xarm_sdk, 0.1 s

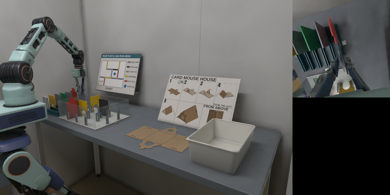R 546 258 117, -1 0 -100, 100 0 -1, 19. Base. Camera -366 -1081 427, 77 60 -23, 61 -79 -2
arm.set_servo_cartesian([545.6, 257.6, 116.7, -179.6, -0.1, 90.2])
arm.set_gripper_position(117)
base.move(0.0, 0.0, 0.0)

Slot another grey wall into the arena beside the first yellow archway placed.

arm.set_servo_cartesian([545.8, 256.9, 106.5, -179.8, -0.2, 90.2])
base.move(0.1, -0.1, 0.0)
